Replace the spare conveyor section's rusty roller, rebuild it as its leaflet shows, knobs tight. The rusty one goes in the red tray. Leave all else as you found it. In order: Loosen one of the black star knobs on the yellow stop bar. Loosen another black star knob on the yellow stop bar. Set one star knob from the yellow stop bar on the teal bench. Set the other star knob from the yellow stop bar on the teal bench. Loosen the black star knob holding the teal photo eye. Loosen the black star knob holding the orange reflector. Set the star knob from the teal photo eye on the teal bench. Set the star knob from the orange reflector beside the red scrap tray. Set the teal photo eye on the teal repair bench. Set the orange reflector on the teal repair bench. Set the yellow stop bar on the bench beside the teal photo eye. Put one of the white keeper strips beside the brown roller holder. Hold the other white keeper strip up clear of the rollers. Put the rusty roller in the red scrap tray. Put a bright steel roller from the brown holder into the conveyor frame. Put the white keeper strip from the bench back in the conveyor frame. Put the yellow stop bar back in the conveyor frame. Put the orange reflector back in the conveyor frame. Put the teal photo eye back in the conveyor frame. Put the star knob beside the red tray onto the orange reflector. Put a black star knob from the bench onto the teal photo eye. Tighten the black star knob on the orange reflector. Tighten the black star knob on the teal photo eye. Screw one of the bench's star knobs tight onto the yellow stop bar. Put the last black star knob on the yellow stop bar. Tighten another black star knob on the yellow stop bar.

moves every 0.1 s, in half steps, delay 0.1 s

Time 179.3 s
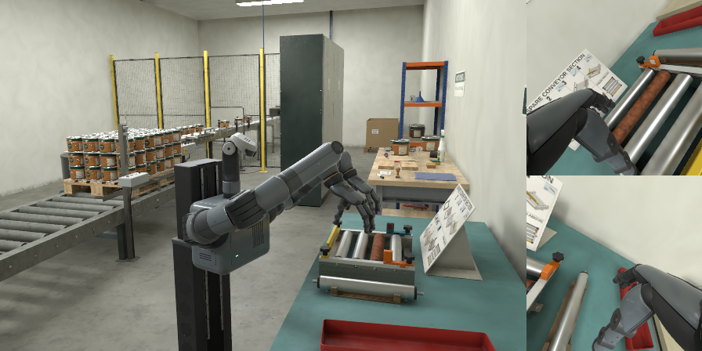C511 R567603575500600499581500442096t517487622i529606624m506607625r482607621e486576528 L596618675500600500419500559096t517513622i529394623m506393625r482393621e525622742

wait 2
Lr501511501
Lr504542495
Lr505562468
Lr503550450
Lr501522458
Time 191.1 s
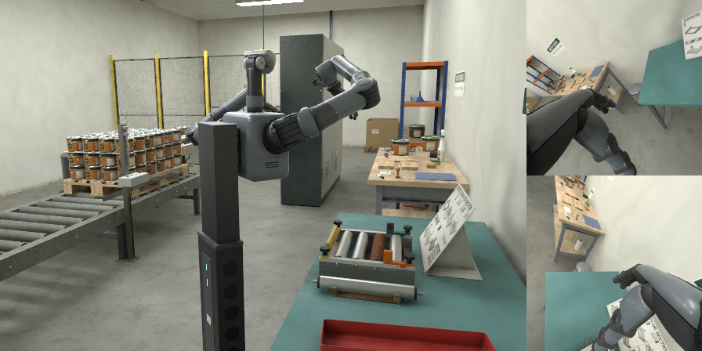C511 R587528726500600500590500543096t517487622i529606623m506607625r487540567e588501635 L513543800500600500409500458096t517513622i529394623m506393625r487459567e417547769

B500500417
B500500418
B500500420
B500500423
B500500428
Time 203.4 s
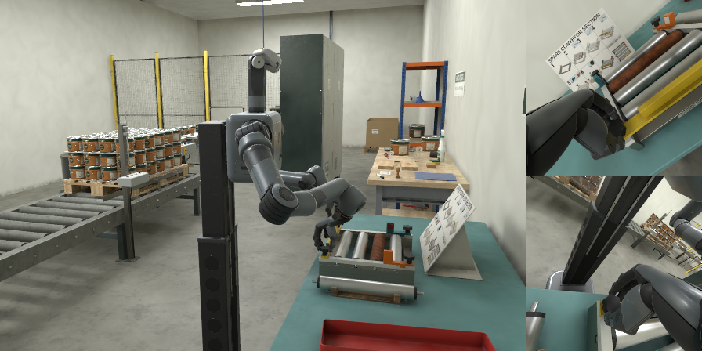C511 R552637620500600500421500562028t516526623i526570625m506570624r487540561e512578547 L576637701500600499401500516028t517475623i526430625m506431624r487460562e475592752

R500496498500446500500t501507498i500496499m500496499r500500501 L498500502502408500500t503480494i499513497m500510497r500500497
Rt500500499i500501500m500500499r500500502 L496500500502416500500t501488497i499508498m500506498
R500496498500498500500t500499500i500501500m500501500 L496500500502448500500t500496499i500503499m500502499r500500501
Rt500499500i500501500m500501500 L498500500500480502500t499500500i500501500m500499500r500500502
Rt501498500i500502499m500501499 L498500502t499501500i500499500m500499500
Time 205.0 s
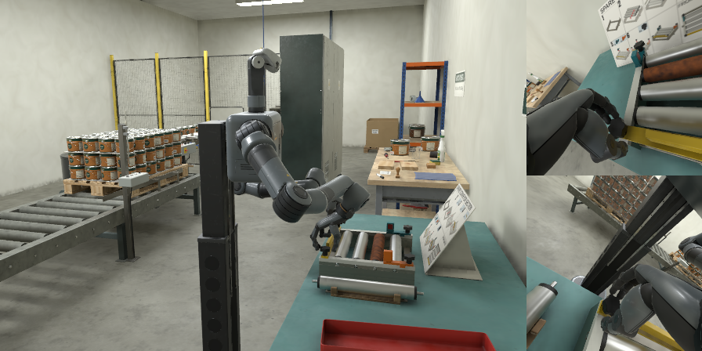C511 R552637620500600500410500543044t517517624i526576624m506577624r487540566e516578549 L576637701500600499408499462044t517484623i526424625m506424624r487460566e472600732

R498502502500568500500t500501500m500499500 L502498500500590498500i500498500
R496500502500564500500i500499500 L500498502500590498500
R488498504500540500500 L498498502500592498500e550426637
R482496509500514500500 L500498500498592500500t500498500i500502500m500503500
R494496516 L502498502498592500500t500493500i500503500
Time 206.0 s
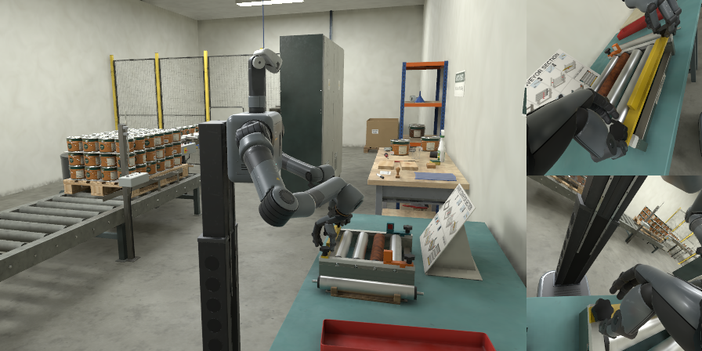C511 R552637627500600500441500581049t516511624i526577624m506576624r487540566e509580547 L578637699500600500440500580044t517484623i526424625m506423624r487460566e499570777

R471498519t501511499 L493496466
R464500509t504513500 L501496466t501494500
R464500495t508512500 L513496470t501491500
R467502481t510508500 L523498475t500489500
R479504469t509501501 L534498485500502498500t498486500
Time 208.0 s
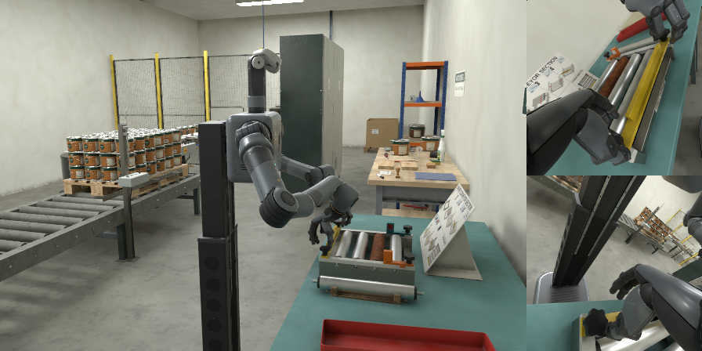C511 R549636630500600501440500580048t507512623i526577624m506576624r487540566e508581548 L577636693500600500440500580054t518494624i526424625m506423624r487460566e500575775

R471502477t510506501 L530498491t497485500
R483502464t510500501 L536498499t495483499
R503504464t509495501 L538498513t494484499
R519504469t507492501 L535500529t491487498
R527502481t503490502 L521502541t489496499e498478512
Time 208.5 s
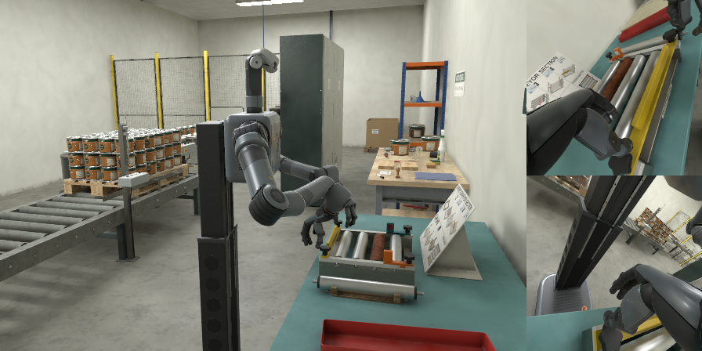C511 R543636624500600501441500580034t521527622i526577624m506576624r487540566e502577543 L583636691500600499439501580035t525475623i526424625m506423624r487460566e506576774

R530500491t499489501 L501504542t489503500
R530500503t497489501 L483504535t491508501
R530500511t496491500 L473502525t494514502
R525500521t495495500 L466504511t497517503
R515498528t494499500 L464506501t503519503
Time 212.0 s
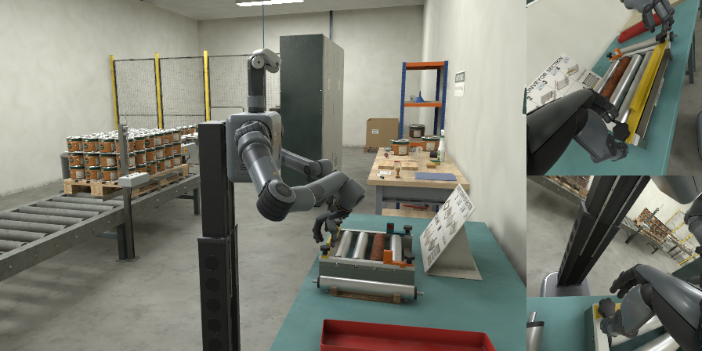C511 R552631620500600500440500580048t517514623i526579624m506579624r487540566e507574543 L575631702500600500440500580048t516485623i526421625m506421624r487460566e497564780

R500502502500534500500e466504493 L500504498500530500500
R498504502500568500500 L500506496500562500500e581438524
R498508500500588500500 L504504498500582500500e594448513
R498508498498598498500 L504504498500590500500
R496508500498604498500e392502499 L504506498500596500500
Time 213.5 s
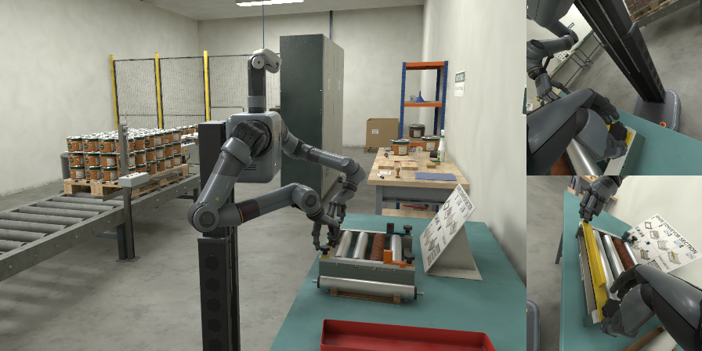C511 R552635619500600501594500534046t517515623i526578624m506579624r487540566e444597597 L576636701500600500583500555040t517482623i526425625m506425624r487460566e538568770

R498504506498554500500t501513498i500494499m500494498r500500499e484490553 Lt504460485i498520494m500519493
R498502502498522498500t500502500i500498500m500498500r500500501e496498500 L496500498500496502500r500500497
Rt500499501i500497501m500496501r500500501 L496500496502464502500t505462485i499517495m500518494r500500497
R500500496500498500500t500496501i500497501m500497501 L494500496502426500500t506463485
R498500498500466500500t500507499i500498499m500498499r500500499 L494500498498404500500t505465487i499516496m500517495r500500497
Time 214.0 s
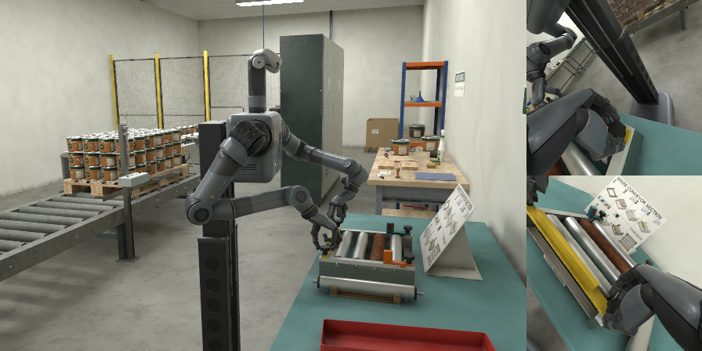C511 R552636620500600500600500502034t517521624i526571625m506571625r487540567e442596602 L576636701500600500575500566028t516476623i525432624m506430623r487459561e533566774

R496500498500424500500t502525493i499489497m500490496r500500497 L496500500498396500500t505470490i499512497m500513496
R498500494500402500500t503533489i499486496m500486495 L498500500500394502500t505477493i499509498m500511497r500499497
R502498490502396500500i499488497m500485495r500500497 L498502500500396502500t505483496i499507498m500509497
R506498490502398500500t500525491i500494498m500486495r500500497 L498502502498400500500t505487497i500505499m500506498r500499498e423474520
R508496492500404500500t498522494i500495499m500489497r500500497 L498502502498404500500t504490498i500504499m500505498r500499499e412512505
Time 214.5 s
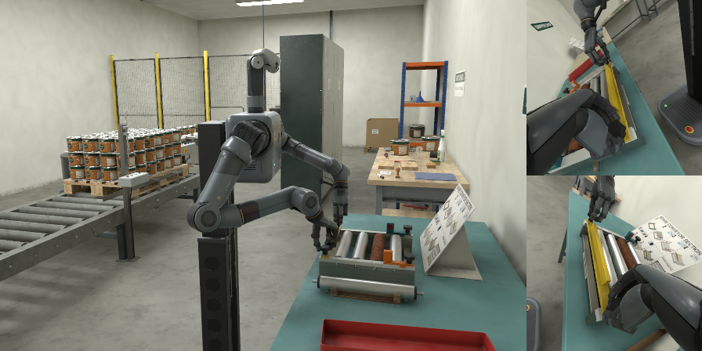C511 R551636620500600500572500569023t520527623i525563623m506570624r487540563e458592564 L576636701500600500492500600030t515476623i526431624m506429624r487459558e514558782

R510496494500404498500t497516495i500497499m500491497r500500497 L496502500498406500500t503492498i500504499r500499499e389562481
R510496494502402498500t496511497i500499500m500494498r500500497 L496502498500404500500t503486497i499508498m500510497
R512496494502400500500t494506498i500502500m500496499e624470448 L498500500500398500500t504476493i499514497m500514496
R512498496502398500500t494503500i500503501m500497500r500501498e625480472 L500502500500396500500t505468488i498518495m500519494
R510498500502396500500m500495499e620492496 L500502500500396500500t504468488i498519495
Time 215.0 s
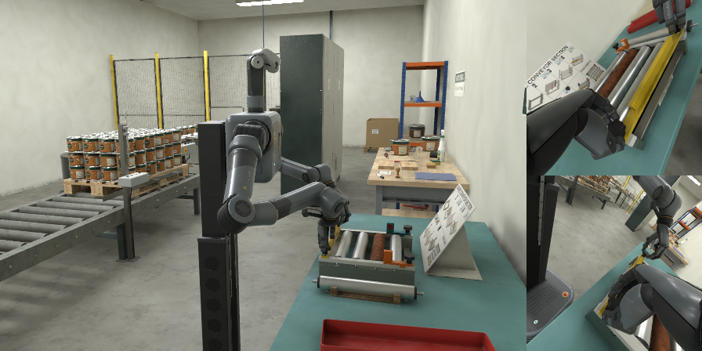C511 R551636620500600499490501600026t519526623i525566623m506571624r487540559e488584547 L576636701500600500418500557029t517474623i526429624m506428624r486458556e483582766

R508498502502396502500t497508498i500498499m500493498r500501499 L500500500500396500500t504470489i499518495m500518494
R506498504502396502500t498510498i500496499m500494498r500501499 L500500500500396500500t503472490i499516495m500516494
R504498504502396502500t498508498i500497499m500496498r500501499 L500500498500396502500t503477493i499513497m500513496e484560358
R504494504502418502500m500495498r500501499e585484519 L500496498500418500500t502481495i499510498m500511497
R504490506500458500500t499509498e552476502 L498492498500460500500t502484496i499509498m500509497
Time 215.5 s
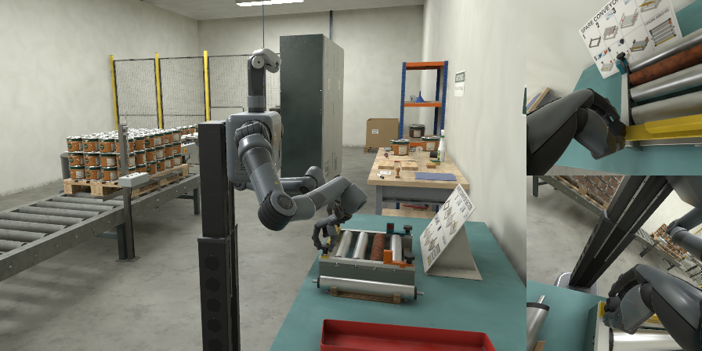C511 R552637620500600500414500551028t516525623i525567624m506570624r487542557e514582551 L577636700500600499405500468029t517474623i526430625m506428624r486457556e473601730

R502486506t500510497i500496499m500493498e522482495 L498490500t502487497i499508498m500508498
R498488502t501512497i500495499m500492498e506490496 L498488500t501489497i499507498m500507498
R498492500t501512497m500491497 L498490500m500508497
Rt501515497i500493499m500490497 Lt501485496i499509498m500509497
Lt502479494i499511497m500512496
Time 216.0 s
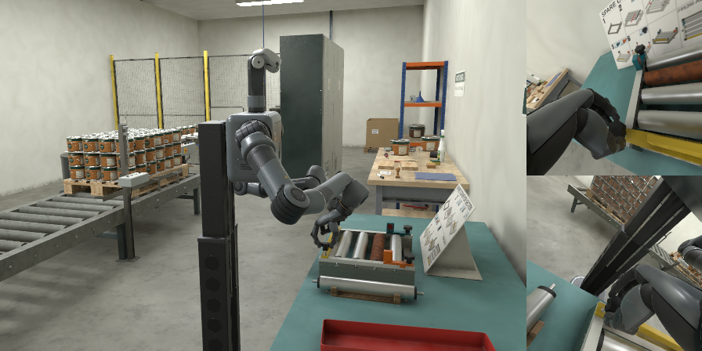C511 R552634620500600500409500541027t516525623i525567624m506570624r486543557e517579550 L577634700500600499409500459030t517476623i526430624m506429624r486457556e474601729

Rt501516496m500490497 Lt502473491i499513496m500514495
Rt501514497i500495499m500492498 Li499514496
Rt501510498i500497499m500494498 Lt503472491i499514497m500515495
Rt502507499i500498500m500495499
R500500502t501505499i500499500m500496499 L502500500
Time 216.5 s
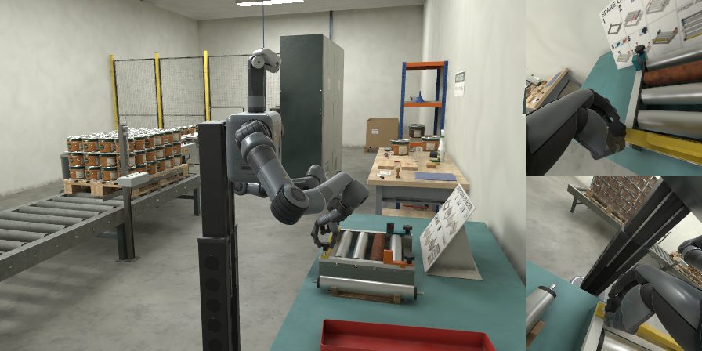C511 R552634620500600500409500541027t515525623i525566624m506570625r486543557e517579550 L576634700500600499409500459029t517475623i526431624m506430624r486457556e474601729

Rt501504499 Lt503476493i499512497m500512496
Rt500503499i500500499m500497499r500500501 Lt502480495i499509498m500510497
Rr500499502 Lt502483496i499508498m500509498
Rt501505500i500498500m500496499r500499503 Lt502485497i499507499m500508498
R500498498t501510498i500495499m500493498 L500498500t502487497i500506499m500507498
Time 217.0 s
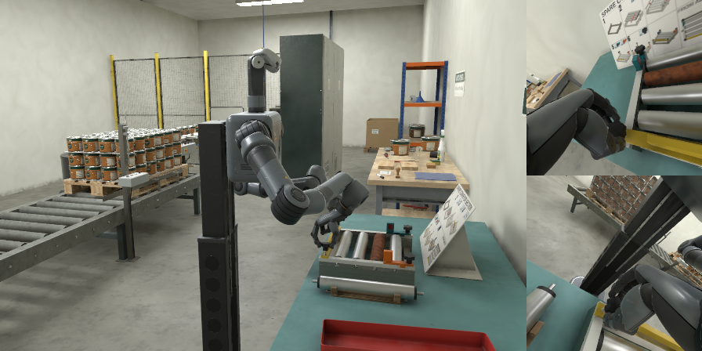C511 R552634620500600500409500541029t516524623i525567624m506570625r487542558e517580551 L577634700500600499409500459029t516476623i526431624m506429624r486457556e474602728

R500490494500502500500t502517496i499492498m500490497r500501500 L502494502t502488498i500505499
R496484488500508500500m500491497r500501498 L508490504500502500500t501489498m500506498
R487484462500526500500t501512497i500495499m500493498 L528488507500510500500t501488497
R478490433500544500500t501510498i500496499m500494498r500500498 L548490511500518498500t501487497
R471506411500556500500t501508498i500497499m500495498 L568504514498526498500t501486497i500506499m500507498
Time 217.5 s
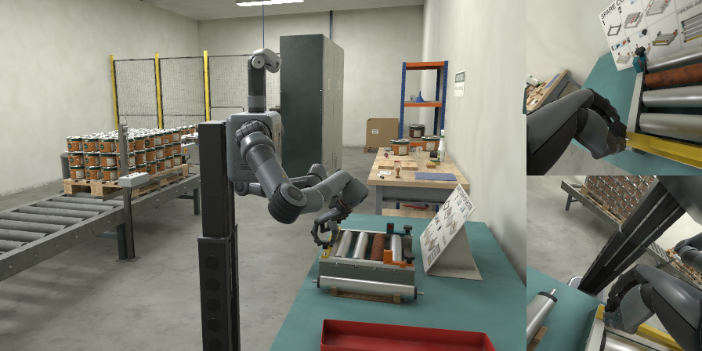C511 R550631615501600500415501553027t517525623i525566624m506570625r486543558e507575543 L581632701500600499407500464030t517476623i526431625m506429624r486457556e479603730

R467522401500562500500t501507499m500496499 L581522518498532498500t501484496i499508498m500508497
R467530397498564502500t501506499i500498500 L581542520498530496500t501483496m500509497
R469530399498564502500t501508499m500495499 L571558520498526496500
R469532401498564500500 L554574514498520498500
R469538401498562500500t500507499i500497499m500496499 L538580511498514498500
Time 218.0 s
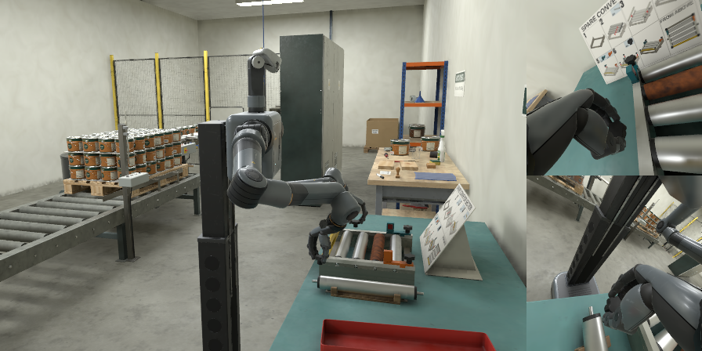C511 R543637591499600499453500588028t517524624i525567624m506570625r486543557e484561534 L599640705501600498401501486030t517476623i526431625m506430624r486457556e491605736

R471552409498558500500t500504499i500499499m500497499 L522572505498510498500
R474564419498550500500t500503499r500500501 L514558502500506498500
R478568439500538500500i500501500m500498499r500499502 L506538500
R487562458500528500500t500505499i500499500m500496499r500499503 L502520500t501487497i500506499m500507498
R491544478t500509498i500496499m500494498 Lt500496499i500502499m500502499
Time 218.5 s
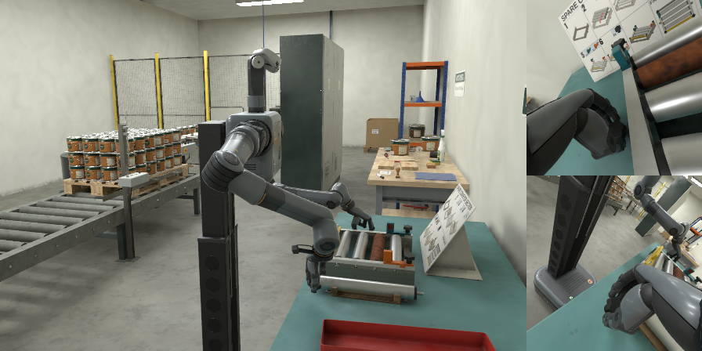C511 R535651568498600499500501600028t517524623i525567624m506570625r487542558e470551533 L605657707501600497400501495030t517476623i526431625m506430624r486457556e496605737

R498524492498504500500m500495498r500501500 L500502500t500501500i500499500m500499500
R500510500t500503500i500499500m500499500r500500499 Lt500501500i500499500m500499500
Rt500499500i500502500m500501500 Lt500501500i500498500m500498500
R500500502500500500500t500498500i500503500m500502500 Lt500502500i500498500m500498500
Rt500498500i500503500m500502500 Lt500506500i501494500m500495500r500501502
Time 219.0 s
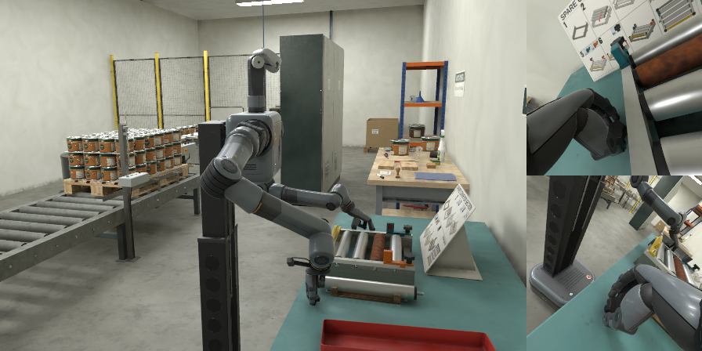C511 R534658565498600499506501600029t516523624i525567624m506571625r487542559e469555535 L606658707502600497400502495034t517478623i526429625m506428624r486457556e496605737

Rt500497500i500503500m500503500 Lt500505500r500501505
Rt500494500i501506501m500505500r500500501 Lr500501505
Rr500499504 Lr500501506
Ri500505501r500499505 Lr500501505
Rr500499505 Lr500501504
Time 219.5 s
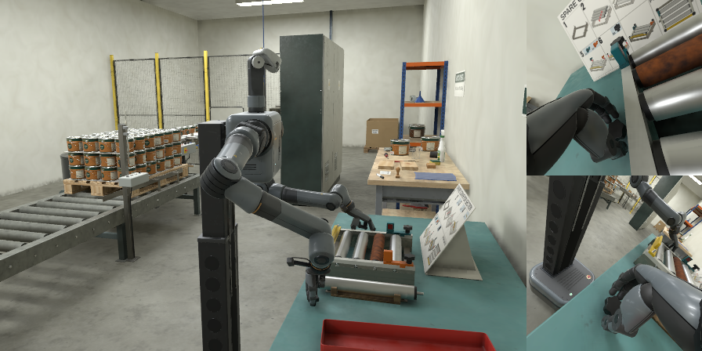C511 R534658565498600499507501600042t516517623i526575625m506577625r487541561e469555535 L605658707502600497400502495044t516484623i526423625m506423624r487459563e496605737

Rr500500504
Rr500500503 Lr500500501
hold
hold
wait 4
R502480500500502500500 L502478498500502500500
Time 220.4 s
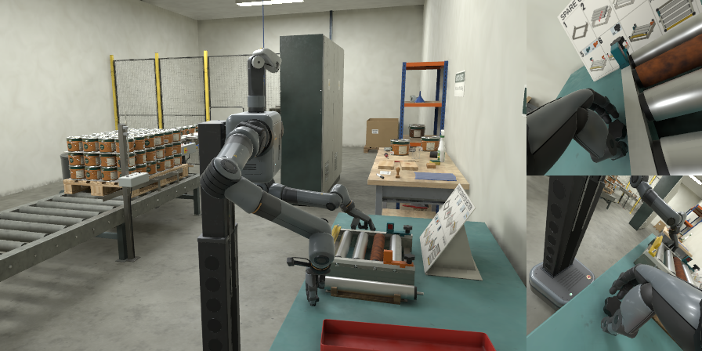C511 R534658565498600499507501600044t516516623i526576625m506577625r487540566e469555535 L605658707502600497400502495044t516484623i526423625m506423624r487460566e496605737

R510460504500504500500t500498500i500503500m500502500 L506454496500504500500t500502500i500498500m500498500e511494520
R532448513500510500500 L518428489500512500500
R559444522500518500500 L533414479500522500500
R581448530500526500500 L545408473500530502500
R593456535500530500500 L553412466500536502500
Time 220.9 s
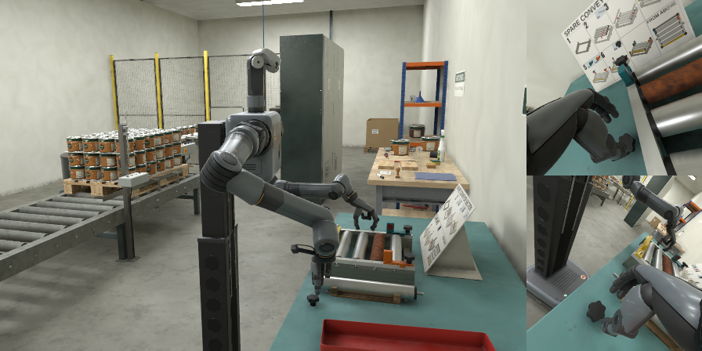C511 R543646569498600499517502599048t516515623i526579625m506579625r487540566e472551533 L610641703502600497400502506048t516485623i526421625m506421624r487460566e506603743

R599462539500530498500 L563426458502542500500
R599466539500530498500 L571446452502550500500
R599466539500532498500 L580472446502556500500
R599466537500532498500 L588492441500562500500
R599466539500532498500 L592504439500562500500
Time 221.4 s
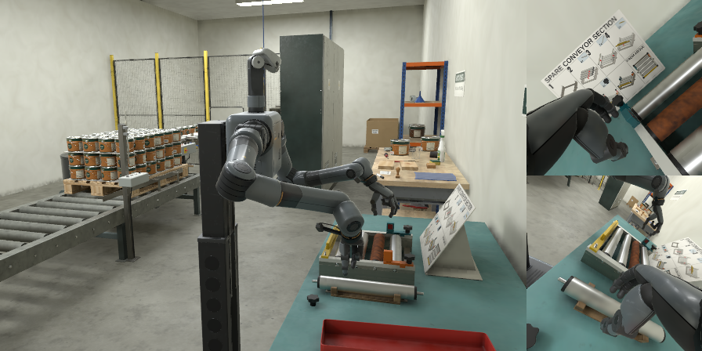C511 R570636579498600499544501590048t516515623i526579625m506579625r487540566e484561534 L629627691500600499413500550048t516485623i526421625m506421624r487460566e535595745

R599468539500532498500 L586508441500558500500
R599468537500532498500 L563512456500544498500
R599472537500532498500 L537516473500528498500
R597482539500532498500 L516514490500512498500
R599492541498532498500
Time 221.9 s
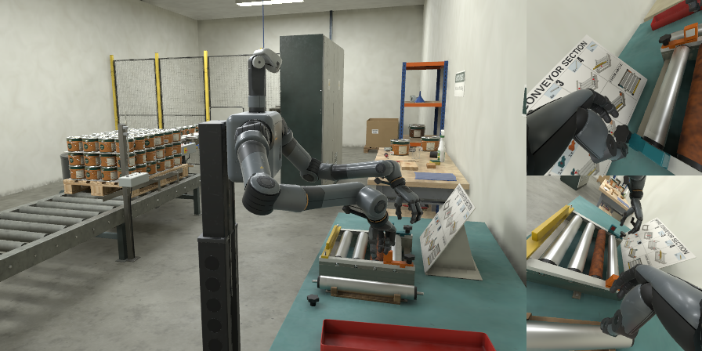C511 R597628589499600501569500573048t516515623i526579625m506579625r487540566e502571540 L646630679500600500440500580048t516485623i526421625m506421624r487460566e553587738

R599502541498532498500
R595512539498532498500 L500502500
R573516528498524498500
R547514517498516496500
R520510507
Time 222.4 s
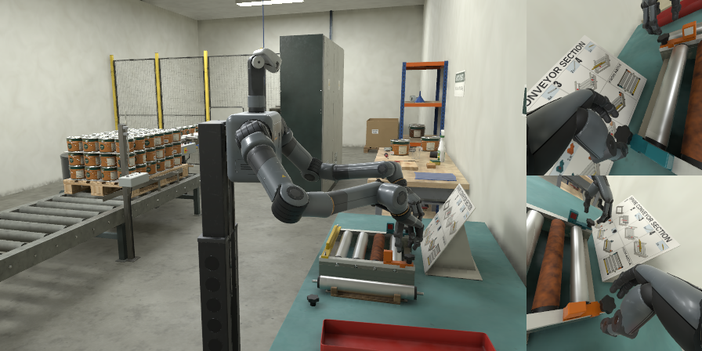C511 R620629598499600500585501553048t516515623i526579625m506579625r487540566e519579552 L646630679500600500440500580048t516485623i526421625m506421624r487460566e553587738

R502504500500502498500 L496498498
L498498498
hold
R502502500
L500500502
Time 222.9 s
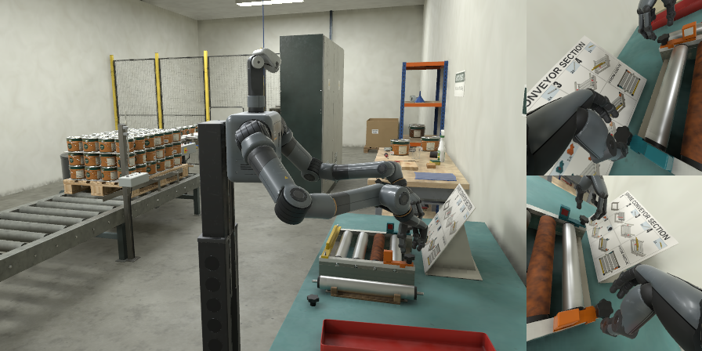C511 R621630598500600500586500551048t516515623i526579625m506579625r487540566e519580552 L646630679500600500440500580048t516485623i526421625m506421624r487460566e553587737

R498508502 L500508504
R496520500 L498520506
R496530500t501506500i499494500m500494500 L498530504t500494500i499505500m500505500
R498532500i499489500m500490500 L500532502i499510500m500511500
R500526500i499494500m500495500 L500526502i500505500
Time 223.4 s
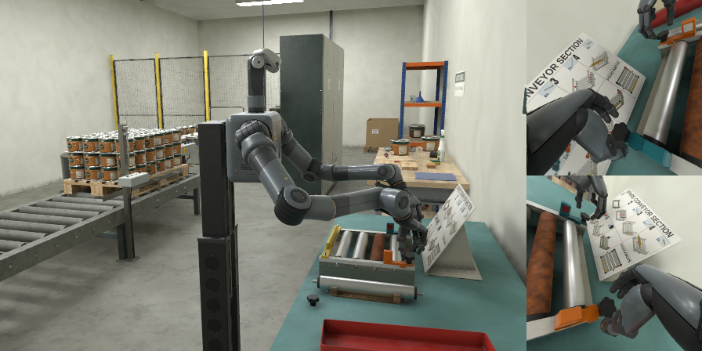C511 R621635599500600500586500551042t517517623i526576625m506576625r487540566e519582553 L646635680500600500440500580043t516483623i526424625m506424624r487460566e552588737

R500514500t500504500i500495500m500495500 L500512500t500496500i500505500m500505500
Rt500503500i500498500 Lt500496500m500499500
R498498500t500503500 Lm500498500
R498498500500478500500t500504499i500496499m500497499 L498500502500478500500t501487498i500506499m500507498r500500499
R498498498500438502500t501515497i499490498m500492497r500500498 L500500500500438500500t503476493i499512496m500515495r500500497
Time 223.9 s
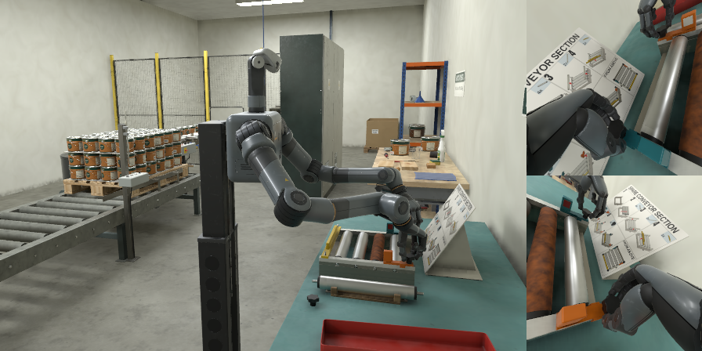C511 R621638599500600500586500551032t517522624i526570625m506570625r487540566e519582554 L646637680500600500440500580033t516479624i526429625m506428625r487460566e552589737

R498498498500408502500t502524493i499485496m500487495r500500497 L500500500500408500500t503481495i499512497m500511497e455548463
R498496498502396500500t502521494 L498500500500398500500t503479494i499514497m500512497r500500497
R500492500504392500500t501517496i499487497m500490497r500500497 L498498500500394500500t503477493m500512496r500500497
R500490500504390500500t502514497i499489497m500492497r500500497 L498500500502390500500i499515496r500500497
R498490500502402500500t501509498i499493498m500495498r500500499 L498500500502388500500t502478494i499513497r500500497e512506422
